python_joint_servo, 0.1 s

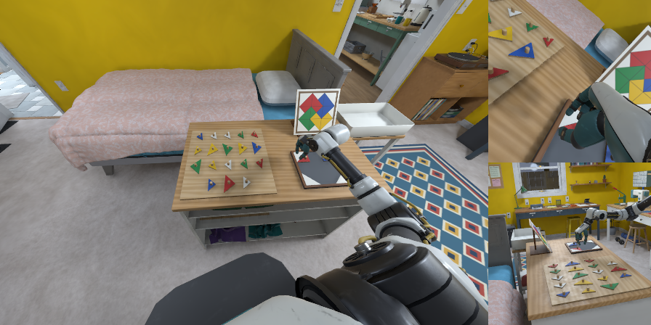R joints 9 54 95 48 -62 18, 490 -505 73, 0 9 -100, 98 -19 -2, 12, tips 15 28 125, 15 65 126, 7 44 74, -9 40 66, -21 39 59. Torso joints 300. Base. Camera 99 -37 636, 59 -27 -76, -39 -92 2
arm.servo_j([0.162, 0.942, 1.662, 0.846, -1.088, 0.311])
arm.gripper.move(0.012)
arm.move_thumb(0.015, 0.028, 0.125)
arm.move_index(0.015, 0.065, 0.126)
arm.move_middle(0.007, 0.044, 0.074)
arm.move_ring(-0.009, 0.040, 0.066)
arm.move_little(-0.021, 0.039, 0.059)
torso.move(0.300)
base.move(0.000, 0.000, 0.000)

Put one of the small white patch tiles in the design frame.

arm.servo_j([0.146, 0.894, 1.784, 0.903, -1.143, 0.162])
arm.move_index(0.015, 0.066, 0.126)
arm.move_little(-0.021, 0.039, 0.060)
